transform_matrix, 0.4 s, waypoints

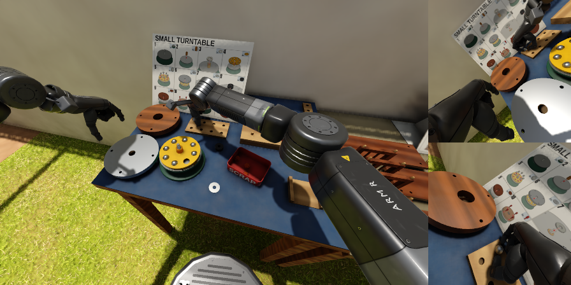R 657 147 13, 3 1 -100, 89 46 3, 17, tips 17 24 106, 17 69 108, 6 44 74, -10 41 66, -22 39 59. L 502 397 103, 0 0 -100, -95 30 0, 56, tips 15 2 125, 15 -95 125, 7 -43 75, -10 -41 66, -21 -39 60. Base. Head 6 40. Camera 157 12 463, 65 7 -76, 10 -100 -1
right matrix: -0.460 0.887 0.030 0.657 0.888 0.460 0.011 0.147 -0.004 0.031 -0.999 0.013; gripper: 0.017; thumb: 0.017 0.024 0.106; index: 0.017 0.069 0.108; middle: 0.006 0.044 0.074; ring: -0.010 0.041 0.066; little: -0.022 0.039 0.059
left matrix: -0.299 -0.954 -0.003 0.502 -0.954 0.299 -0.003 0.397 0.004 0.002 -1.000 0.103; gripper: 0.056; thumb: 0.015 0.002 0.125; index: 0.015 -0.095 0.125; middle: 0.007 -0.043 0.075; ring: -0.010 -0.041 0.066; little: -0.021 -0.039 0.060
base: 0.000 0.000 0.000
head: 0.099 0.702

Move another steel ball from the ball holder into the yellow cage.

right matrix: -0.460 0.887 0.030 0.657 0.888 0.460 0.011 0.147 -0.004 0.031 -1.000 0.013; gripper: 0.007; thumb: 0.018 0.029 0.106; index: 0.019 0.059 0.108; little: -0.021 0.039 0.059
left matrix: -0.303 -0.953 -0.007 0.502 -0.953 0.303 -0.003 0.397 0.005 0.006 -1.000 0.103; index: 0.015 -0.096 0.126
